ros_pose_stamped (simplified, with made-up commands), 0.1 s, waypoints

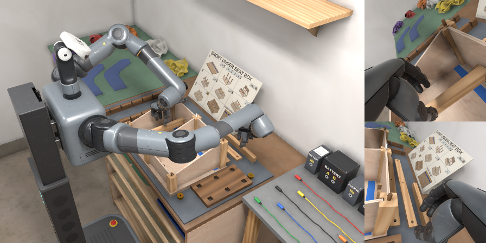R 626 -344 180, -11 16 -98, 60 80 6, 27, tips 17 25 123, 25 68 124, 6 69 124, -13 40 65. L 433 3 144, 0 -1 -100, -2 -100 1, 40, tips 17 -19 124, 26 -75 125, 6 -75 125, -13 -41 62. Base. Camera -204 -1165 1196, 42 66 -62, 84 -54 1
right_pose: {position: {x: 0.6260, y: -0.3437, z: 0.1801}, orientation: {x: -0.312, y: -0.945, z: -0.060, w: 0.078}}
right_gripper: {position: 0.0267}
right_thumb: {thumb_x: 0.0170, thumb_y: 0.0253, thumb_z: 0.1228}
right_index: {index_x: 0.0255, index_y: 0.0683, index_z: 0.1241}
right_middle: {middle_x: 0.0056, middle_y: 0.0688, middle_z: 0.1241}
right_ring: {ring_x: -0.0131, ring_y: 0.0400, ring_z: 0.0655}
left_pose: {position: {x: 0.4328, y: 0.0033, z: 0.1437}, orientation: {x: 1.000, y: -0.010, z: -0.002, w: 0.005}}
left_gripper: {position: 0.0400}
left_thumb: {thumb_x: 0.0166, thumb_y: -0.0186, thumb_z: 0.1236}
left_index: {index_x: 0.0261, index_y: -0.0753, index_z: 0.1251}
left_middle: {middle_x: 0.0056, middle_y: -0.0749, middle_z: 0.1250}
left_ring: {ring_x: -0.0132, ring_y: -0.0407, ring_z: 0.0620}
base: {forward: 0.0000, left: 0.0000, turn_left: 0.000}

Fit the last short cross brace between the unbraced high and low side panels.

right_pose: {position: {x: 0.6837, y: -0.2687, z: 0.1375}, orientation: {x: -0.574, y: -0.816, z: 0.012, w: 0.072}}
right_gripper: {position: 0.0313}
right_thumb: {thumb_x: 0.0170, thumb_y: 0.0224, thumb_z: 0.1241}
right_index: {index_x: 0.0257, index_y: 0.0715, index_z: 0.1247}
right_middle: {middle_x: 0.0056, middle_y: 0.0712, middle_z: 0.1245}
right_ring: {ring_x: -0.0131, ring_y: 0.0404, ring_z: 0.0670}
left_pose: {position: {x: 0.4658, y: 0.0565, z: 0.1870}, orientation: {x: 0.987, y: -0.159, z: -0.001, w: 0.002}}
left_gripper: {position: 0.0459}
left_thumb: {thumb_x: 0.0166, thumb_y: -0.0151, thumb_z: 0.1235}
left_index: {index_x: 0.0262, index_y: -0.0785, index_z: 0.1250}
left_middle: {middle_x: 0.0056, middle_y: -0.0782, middle_z: 0.1249}
left_ring: {ring_x: -0.0133, ring_y: -0.0398, ring_z: 0.0652}
